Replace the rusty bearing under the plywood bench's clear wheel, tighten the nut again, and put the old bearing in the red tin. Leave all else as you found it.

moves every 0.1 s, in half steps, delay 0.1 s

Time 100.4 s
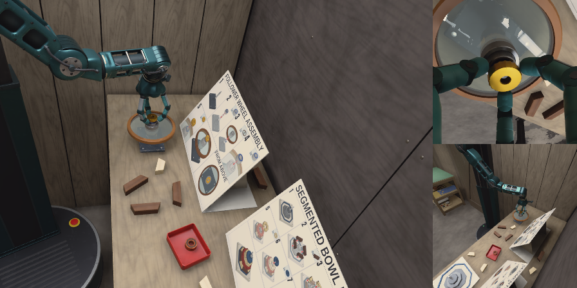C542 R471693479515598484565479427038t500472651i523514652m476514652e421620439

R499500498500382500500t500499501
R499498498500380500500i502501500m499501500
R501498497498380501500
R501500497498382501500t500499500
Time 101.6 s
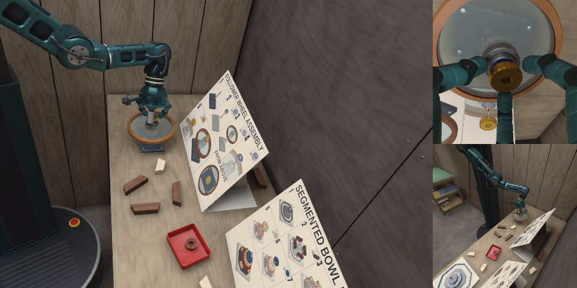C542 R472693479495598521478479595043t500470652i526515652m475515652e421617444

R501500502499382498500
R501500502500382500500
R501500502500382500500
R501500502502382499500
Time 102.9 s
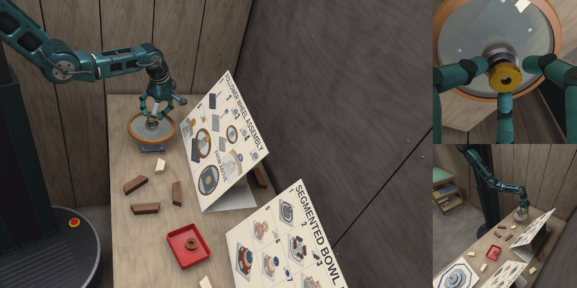C542 R472692480482598489415479452043t500470652i526515652m475515652e415624437

hold
Rt500504500i496498500m504498500
hold
Rt500504500i496498500
Rt500504500i496498500m504498500
Rt500504500i496498500m504498500
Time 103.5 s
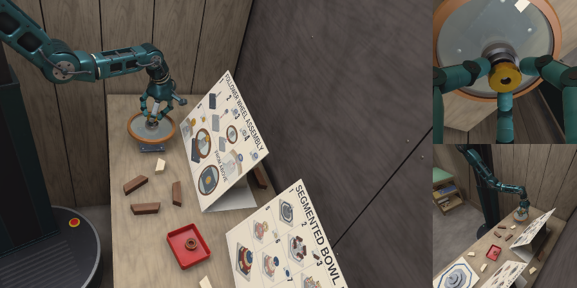C542 R472692480482598489415479452034t500474652i522513653m478513652e415624437

Rt500499500i496497500m499500500
Rt500506497i491495496m508495496
Rt500514494i483490491m517490491
Rt500515494m518489491
R500500500m517490492
R501500497500526500500t500513495m516490492
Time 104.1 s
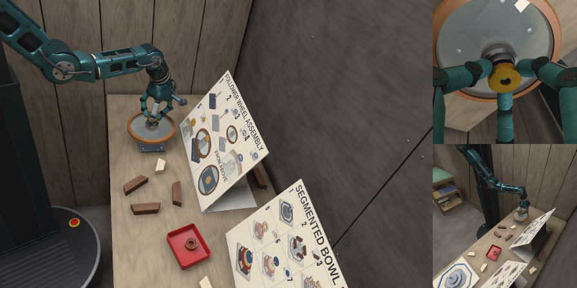C542 R472693480482598489415479452030t500476652i520511652m480512652e415624437

R501500497500574500500
R500500496500608500500
R500500496500618500500t500514494i484490491m517490491
R500500496500618500500t500516493i481489490m519488490
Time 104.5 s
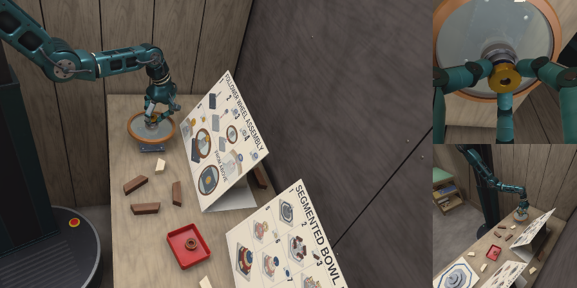C542 R471693479479598501402479505030t500476652i520511652m480512652e416623439

R498500496500618500500t500518492i479488488m522487488
R498500496500618500500i478487487m523486487
R498498496498620501500m523486487
R499498498498620501500m523486487
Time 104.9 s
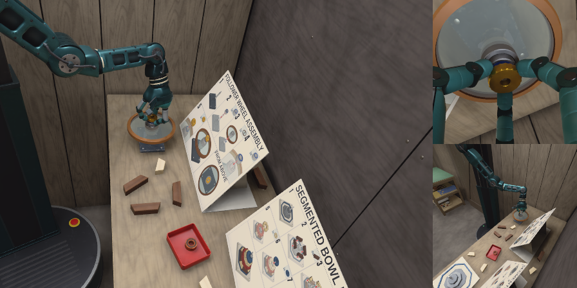C542 R471693479488598518442478579029t500477652i519511652m480512652e419619442

R497498499498618501500
R497498499500618500500
R497498499500618500500
R497498499501620502500
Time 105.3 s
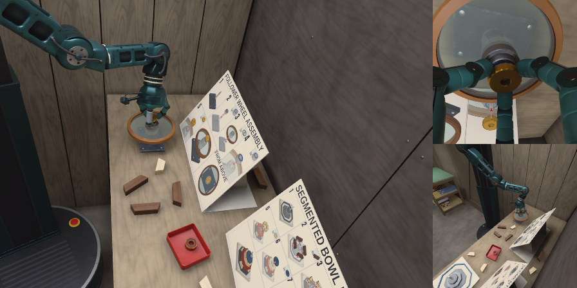C542 R471693479506598520524479595029t500477652i520511652m480512652e422615445

R498498501501620502500
R498498501501618502500
R500498500503618501500
R500498500503620501500
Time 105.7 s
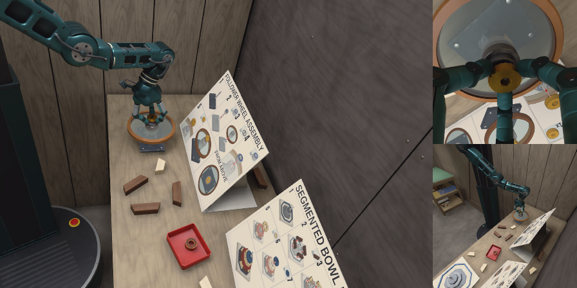C542 R471693480519598508588479542029t500477652i520511652m480512652e425614444

R500498500503620501500m522486487
R501500502502620499500
R501500502502620499500m521486488
R503498501502620499500t500518491m521486487
